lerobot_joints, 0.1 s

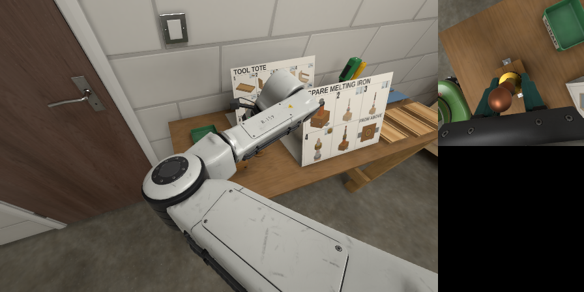R joints -35 71 95 116 122 115 -148, 814 -53 136, 13 38 -91, 94 -34 0, 35. Torso joints 440. Base. Head -25 50. Camera 512 163 557, 58 -27 -77, -42 -91 0
{"j1.pos": -35.3, "j2.pos": 70.8, "j3.pos": 95.0, "j4.pos": 116.4, "j5.pos": 121.5, "j6.pos": 115.0, "j7.pos": -148.5, "grip.pos": 38, "t1.pos": 440.3, "forward.pos": 0.0, "left.pos": 0.0, "turn_left.pos": 0.0, "pan.pos": -24.6, "tilt.pos": 50.1}

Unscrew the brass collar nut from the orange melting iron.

{"j1.pos": -35.2, "j2.pos": 71.9, "j3.pos": 95.7, "j4.pos": 116.3, "j5.pos": 120.4, "j6.pos": 114.0, "j7.pos": -149.8, "grip.pos": 50, "t1.pos": 440.1, "forward.pos": 0.0, "left.pos": 0.0, "turn_left.pos": 0.0, "pan.pos": -24.7, "tilt.pos": 50.1}
